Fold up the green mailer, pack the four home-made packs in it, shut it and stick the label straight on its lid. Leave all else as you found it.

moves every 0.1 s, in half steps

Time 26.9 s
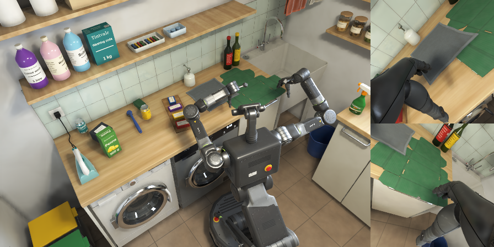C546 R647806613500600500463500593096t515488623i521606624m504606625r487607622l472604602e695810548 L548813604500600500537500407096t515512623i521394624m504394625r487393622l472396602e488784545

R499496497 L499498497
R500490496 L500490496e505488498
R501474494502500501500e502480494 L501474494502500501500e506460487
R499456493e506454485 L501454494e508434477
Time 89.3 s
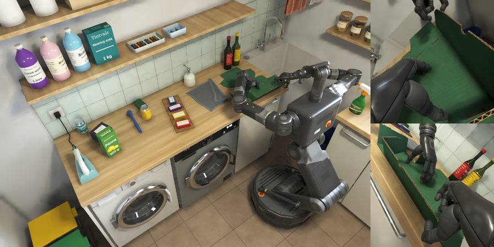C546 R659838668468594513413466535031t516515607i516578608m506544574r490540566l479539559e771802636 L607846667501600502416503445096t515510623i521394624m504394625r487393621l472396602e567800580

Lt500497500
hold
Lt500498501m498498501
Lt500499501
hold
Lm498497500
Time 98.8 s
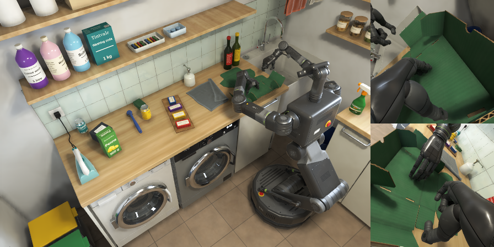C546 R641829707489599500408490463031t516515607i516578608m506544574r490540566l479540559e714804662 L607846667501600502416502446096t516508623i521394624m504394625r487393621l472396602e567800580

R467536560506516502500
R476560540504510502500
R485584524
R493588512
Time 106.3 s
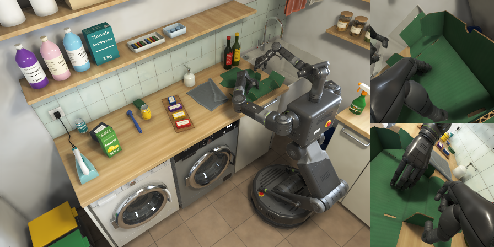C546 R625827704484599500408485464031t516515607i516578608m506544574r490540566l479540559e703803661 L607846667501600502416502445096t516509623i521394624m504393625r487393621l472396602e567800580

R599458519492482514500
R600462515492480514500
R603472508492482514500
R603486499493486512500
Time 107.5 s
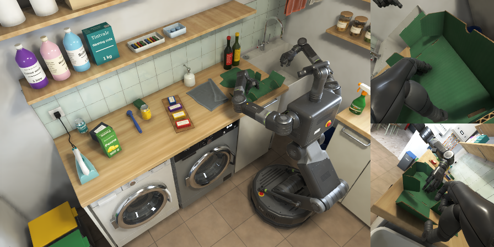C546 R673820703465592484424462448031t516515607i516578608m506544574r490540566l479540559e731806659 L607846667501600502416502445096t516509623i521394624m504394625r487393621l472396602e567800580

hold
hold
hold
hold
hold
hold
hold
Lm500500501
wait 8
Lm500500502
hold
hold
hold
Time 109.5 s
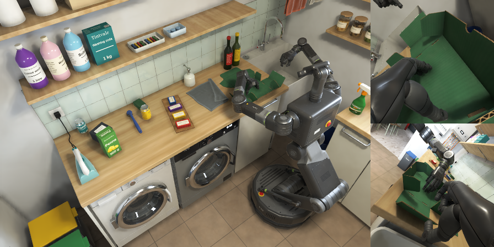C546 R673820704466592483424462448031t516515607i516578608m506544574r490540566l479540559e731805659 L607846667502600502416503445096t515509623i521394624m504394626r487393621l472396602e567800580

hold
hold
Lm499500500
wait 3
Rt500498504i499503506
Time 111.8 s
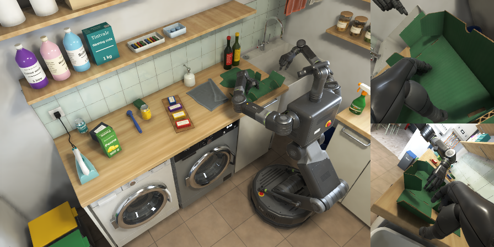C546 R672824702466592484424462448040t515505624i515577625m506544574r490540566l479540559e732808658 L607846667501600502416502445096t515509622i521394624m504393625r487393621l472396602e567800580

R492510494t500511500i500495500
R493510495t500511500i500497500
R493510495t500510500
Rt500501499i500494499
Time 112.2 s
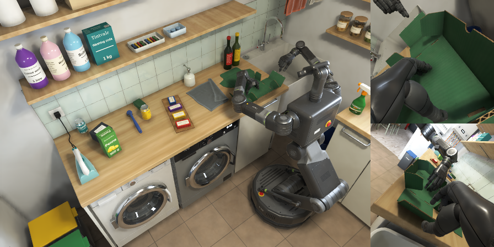C546 R671826702466592484423462448025t515518625i516573625m506544574r490540566l479540559e732809658 L607846667501600502416502445096t515509622i521394624m504393625r487393621l472396602e567800580

Rt501512498i502484497m500500498r500500498l500500498 Lm500501502
R499498497t500503500i500501500m500499500r499500500l500499500
Rt500510499i500495499m500500499r500500499
Rt499497501i498509502m500500501r500500501
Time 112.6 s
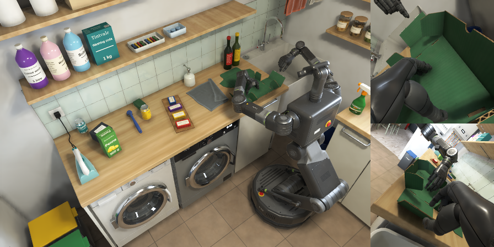C546 R670826702466592484424462448014t516526624i516566624m506543573r490540565l478539559e732809658 L607846667501600502416503445096t516508622i521394624m504393626r487393621l472396602e567800580

Ri499505501 Lm499501501
hold
hold
Lm499501500
hold
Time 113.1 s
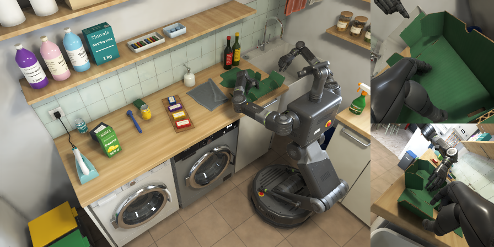C546 R670826702466592484424462448021t515521625i515572626m506543574r490540566l478539559e732809658 L607846667501600502416502445096t515509622i521394624m504394626r487393621l472396602e567800580

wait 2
Lt500498501
Rt500503500i500498500 Lm500501501
R495508496t500507500i500494500
R488522493
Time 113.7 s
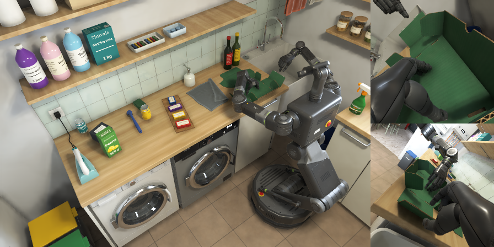C546 R670827702466592484424462448018t515524625i515570626m506543574r490540566l478539559e732810658 L607846667501600502416502445096t515509623i521394624m504394625r487393621l472396602e567800580

R483532488t500505500i500494500 Lm500500502
R481532488t500505500i500494500
R481532488t500504500i500494500
R481532489t500504500i500494500 Lt500499500
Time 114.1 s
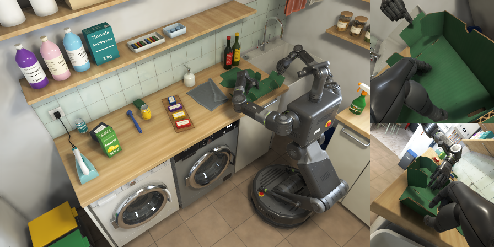C546 R667834700466592484423462448007t515531625i515562626m506543574r490540566l478539559e732814657 L607846667501600502416502445096t515508623i521394624m504393626r487393621l472396602e567800580

R486524492500498500500t500505500i501494500 Lm500501501
R493510495t500505500i501494500
Rt500505500i501493500
Rt500505500i501494500
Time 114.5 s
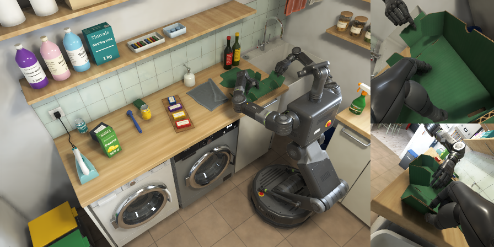C546 R665837699466592483424462447000t515536625i516555626m506543574r490540566l478539559e731815656 L607846667501600502416502445096t516508623i521394624m504394625r487393621l472396602e567800580

Rt500505500
Rt500503499i500495499
R495492496t502517493i503483493m500500498r500500498l501501499
R492482494501500498500t504530485i506471484m500500497r500500497l501501497
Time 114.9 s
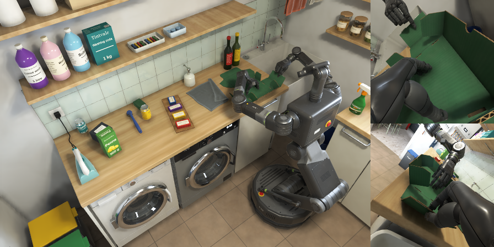C546 R665837698466592483424462447000t515538625i517552626m506543574r490540566l479539559e731815656 L607846667501600502416502445096t516509623i521394624m504394625r487393621l472396602e567800580

R487474490504500495500t505536481i508465479m500500497r500500497
R483470488507502490500m500500497r500500497l501500497
R480468485511502485500m500500497r500500497
R477466483513502480500m500500497r500500497l500500498e501474507
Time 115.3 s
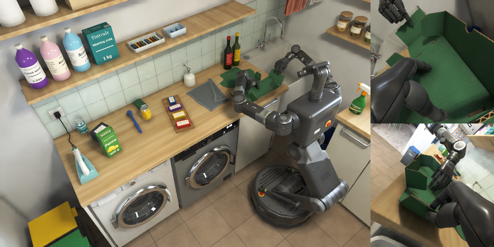C546 R662832697472595487421469446000t515540624i517551625m506543570r490540561l479539555e732813657 L607846667501600502416502445096t516509623i521394624m504394625r487393621l472396602e567800580

R474466480517502477500m500500497r500500497l500500498
R470464478518502473500
R468468478520502469500m500500497r500501497l500501498
R466470477520500469500 Lm499500500
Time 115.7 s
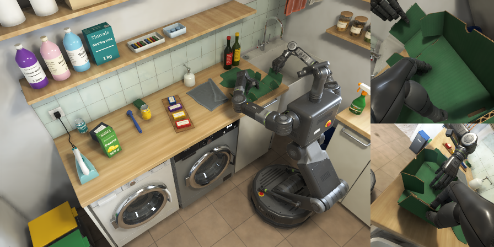C546 R657826693490599499417491445000t515540624i517551625m506544566r491540558l479540553e729807659 L607846667501600502416502445096t516509623i521394624m504394625r487393621l472396602e567800580

R464472473522502468500t505533482m500500497l500501498
R462472473522502470500m500501498r499501499l500501499
R457474468520502469500
R453476467519500471500
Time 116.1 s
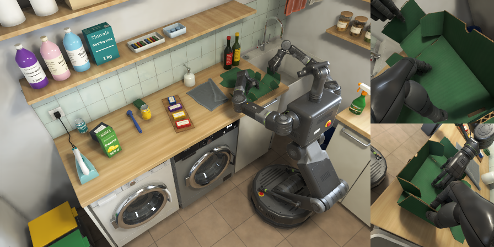C546 R651821689512598514417517447000t515540624i517551626m506544563r490541557l478541551e721802662 L607846667501600502416502445096t515509623i521394624m504393625r487393621l472396602e567800580

R448478464517500475500m500501499r500502499 Lm500501502
R447482462516502479500e446468505
R443486460511502485500e451466503
R443492460507500490500e456470501 Lt501499500
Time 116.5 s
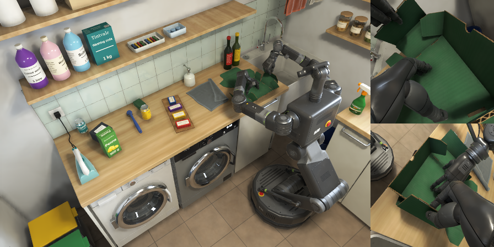C546 R641818683527593524421536451000t515541624i517551626m506545562r490543556l478541551e710796663 L607846667501600502416502445096t516508623i521394624m504393625r487393621l472396602e567800580

R458496471
hold
R513498506
R540498524498500504500
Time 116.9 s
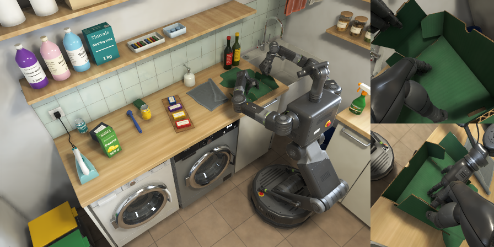C546 R636817680529592525422538451000t515541624i517552626m506545562r490543556l478541551e707794663 L607846667501600502416502445096t516508622i521394624m504393625r487393621l472396602e567800580

R555502535494500508500
R558504538489498515500
R557506535483498523500
R555510535481498529500
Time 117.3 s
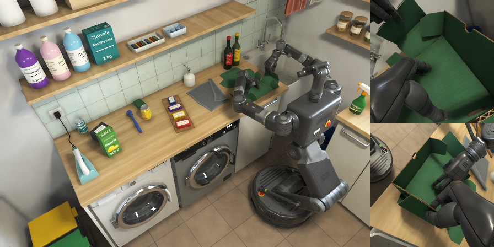C546 R647819687519596519419526448000t515541623i517552626m506545562r490543556l478541551e718797662 L607846667501600502416502445096t516508622i521394624m504393625r487393621l472396602e567800580

R538508523485500524500
R518502510
hold
hold
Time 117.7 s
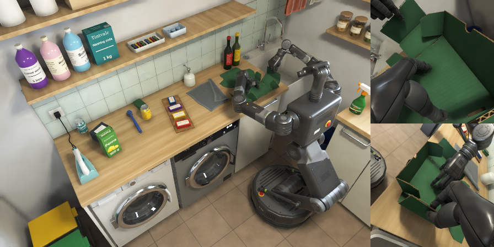C546 R651820690508599512417513447000t515541624i517552626m506545562r490543556l478541551e724800661 L607846667501600502416502445096t516508622i521394624m504393625r487393621l472396602e567800580

Lm500502501
hold
hold
R500496496500498500500
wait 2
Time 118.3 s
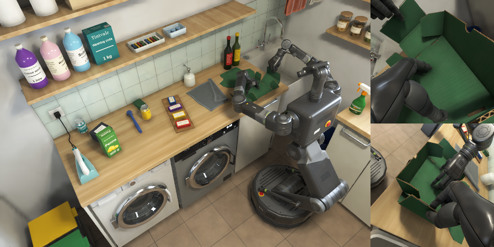C546 R651820689508599512417513446000t515541624i517552626m506545562r490543556l478541551e724800661 L607846667501600502416502445096t516508622i521394624m504393625r487393621l472396602e567800580

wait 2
R501498498t505529485i507467481
Rt502514495i503484494
Rt500499500i500501500
hold
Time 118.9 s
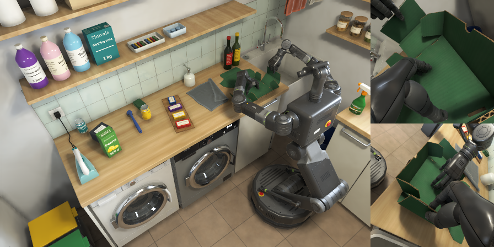C546 R652820690508599512417514446000t515538624i517552626m506545562r490543556l478541551e724800661 L607846667501600502416502445096t516508622i521394624m504393625r487393621l472396602e567800580

Rt500499500i499502500 Lm499503501
R499498497t500500499i499504500
Rt500498499i498509501
Rt500492499i498515499m500499505r500498504l500499502
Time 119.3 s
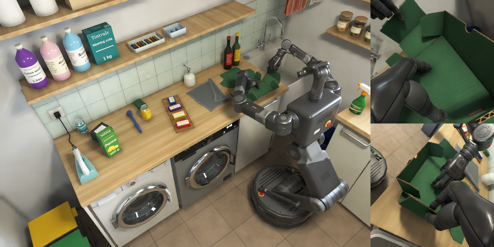C546 R652820689508599512417514446000t515535624i516555626m506545563r490543556l478541551e724800661 L607846667501600502416502445096t516509622i521394624m504393625r487393621l472396602e567800580

Rt500485500i499516498m500498507r500499503l500498505
Rt500485500i499516498m500499508r500498507l500499504
Rt500492501i499510500m500501504r500500504 Lm500503502
Rm500501503r500500504l501500502
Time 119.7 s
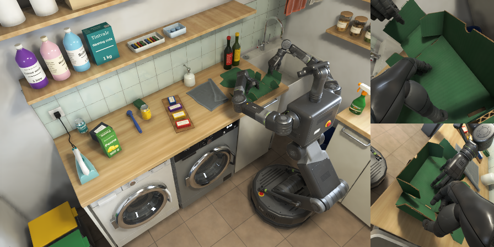C546 R652820689508599512417514446023t515520624i515573625m506544571r490541563l478540556e724800661 L607846667501600502416502445096t516509622i521394624m504393625r487393621l472396602e567800580

Rm500500503r500500502
R498480504497500503500t500501500i500499500m500499503r500500502l500500502
R498454510495500507500l500500502
R483444523496500509500r500499501 L500504496
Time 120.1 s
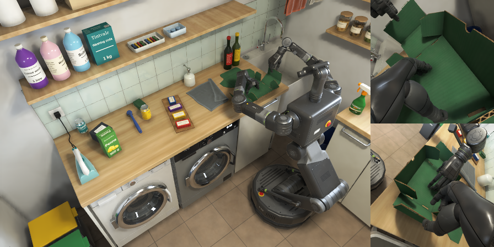C546 R651815691505599510417510446022t515521624i515573625m506543574r490541565l478540558e722798662 L607846667501600502416502445096t516509622i521394624m504393625r487393621l472396602e567800580

R461456535497500507500r500499501 L502488494
R436476546500500504500 L526480496499500506500t500501501
R420488553504500502500l501499501 L557480499504500511500t499503501
R419506552506500501500 L562494498507498509500m500499499e512482512
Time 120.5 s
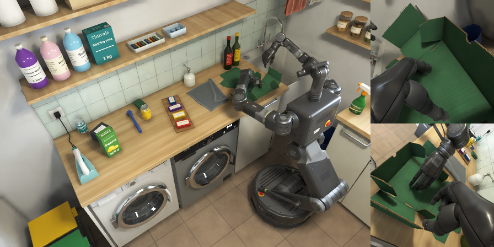C546 R638811701502600510416507445022t515521624i515573625m506543574r490540566l479539559e707792663 L614844667497600503416499445096t516511623i521394624m504396627r487393621l472396602e568798581

R423524547 L540510498506498507500t499502500m500498499
R433548539504500500500 L514520497
R444566528 L503526497
R462562518 L500524496m500498500
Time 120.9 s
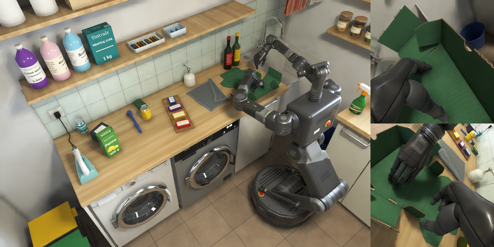C546 R626821709502599511417508445022t515521624i515573625m506543574r490540566l479539560e686786659 L617846667496600506417500444096t515512623i521394624m504395625r488393621l472396602e569797582

R481534509 L500524496m500498500
R497508503
Lm501498501
hold
